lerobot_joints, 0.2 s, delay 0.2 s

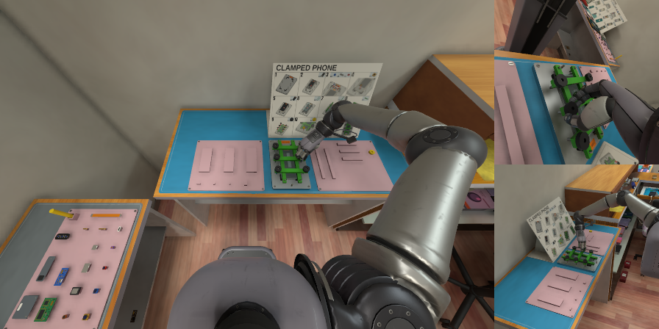R joints 110 42 36 70 -22 -75 -122, 487 -230 55, 1 0 -100, -48 88 0, 18, tips 10 25 104, 20 55 105, 5 56 104, -9 34 53. Torso joints 830. Base. Head 0 59. Camera 120 -2 602, 51 0 -86, 0 -100 0
{"j1.pos": 109.6, "j2.pos": 42.4, "j3.pos": 35.7, "j4.pos": 69.9, "j5.pos": -22.0, "j6.pos": -74.7, "j7.pos": -121.8, "grip.pos": 23, "thumb_x.pos": 9.9, "thumb_y.pos": 24.6, "thumb_z.pos": 103.6, "index_x.pos": 19.7, "index_y.pos": 55.1, "index_z.pos": 104.5, "middle_x.pos": 5.2, "middle_y.pos": 55.7, "middle_z.pos": 104.5, "ring_x.pos": -8.6, "ring_y.pos": 33.7, "ring_z.pos": 53.5, "t1.pos": 829.7, "forward.pos": 0.0, "left.pos": 0.0, "turn_left.pos": 0.0, "pan.pos": 0.1, "tilt.pos": 59.0}

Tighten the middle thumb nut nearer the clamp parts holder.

{"j1.pos": 113.6, "j2.pos": 47.0, "j3.pos": 33.0, "j4.pos": 76.9, "j5.pos": -19.8, "j6.pos": -64.1, "j7.pos": -110.1, "grip.pos": 2, "thumb_x.pos": 16.9, "thumb_y.pos": 47.9, "thumb_z.pos": 94.4, "index_x.pos": 17.8, "index_y.pos": 44.8, "index_z.pos": 101.4, "middle_x.pos": 4.5, "middle_y.pos": 44.4, "middle_z.pos": 99.7, "ring_x.pos": -8.6, "ring_y.pos": 33.7, "ring_z.pos": 50.7, "t1.pos": 829.7, "forward.pos": 0.0, "left.pos": 0.0, "turn_left.pos": 0.0, "pan.pos": 0.1, "tilt.pos": 59.0}
